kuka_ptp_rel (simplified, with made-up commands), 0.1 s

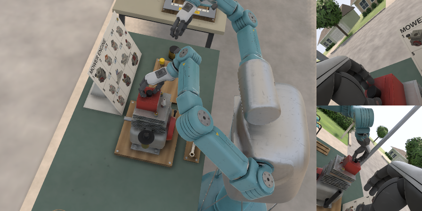R joints 132 85 -82 94 136 -83 -39, 446 -370 1129, 17 30 -94, 45 83 34, 31, tips 15 24 124, 21 70 125, 4 70 125. L joints 136 -13 -94 75 80 -104 108, 521 -85 1066, 14 6 -99, -88 -45 -15, 31, tips 15 -26 124, 21 -73 126, 3 -72 125. Torso joints 187. Base. Camera 459 779 2169, 1 -59 -81, -99 -14 9

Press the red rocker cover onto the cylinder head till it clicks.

R: GRIP(30.6)
L: GRIP(45.4)
L: SET_thumb({thumb_x 0.1, thumb_y 1.9, thumb_z 0.3})
